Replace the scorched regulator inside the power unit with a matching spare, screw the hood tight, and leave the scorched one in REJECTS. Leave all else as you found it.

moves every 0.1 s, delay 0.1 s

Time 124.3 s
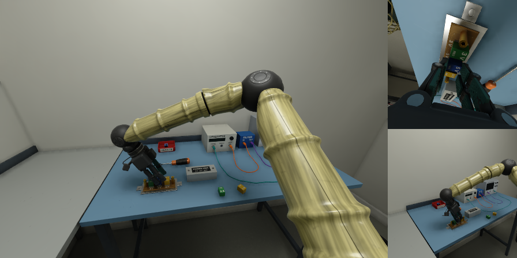C523 R463606368546588507484500599029e549513350

hold
hold
R500506500
R500509500
R500512500
R500515500
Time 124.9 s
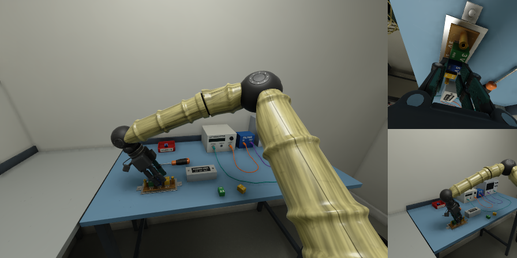C523 R463607368546588508485500599029e548513351

hold
hold
R500509500
R500504500
R500501500
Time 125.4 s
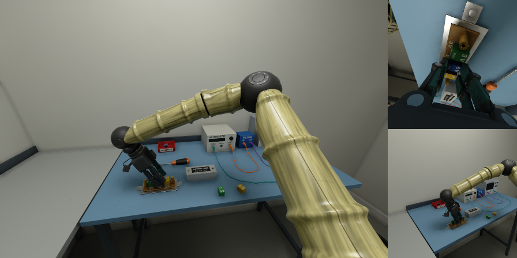C523 R463607368546588507485500599029e548513351

R500499500
hold
R499498500
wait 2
R499499500500500500515
hold
R500500500
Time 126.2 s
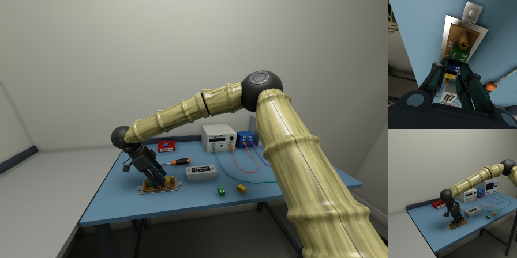C523 R463607368546588507485500599029e548513350

hold
hold
hold
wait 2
R500488500
R500477500
